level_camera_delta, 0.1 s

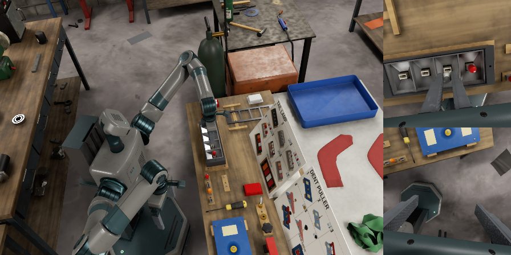R -226 1194 641, 0 100 0, -27 0 -96, 128. L -46 1442 1187, 0 100 -1, 12 -1 -99, 18. Base. Camera 1541, -8 75 66, 99 11 0

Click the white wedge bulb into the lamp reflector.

R500500499500500500500 L500503499501500499482 B500500500
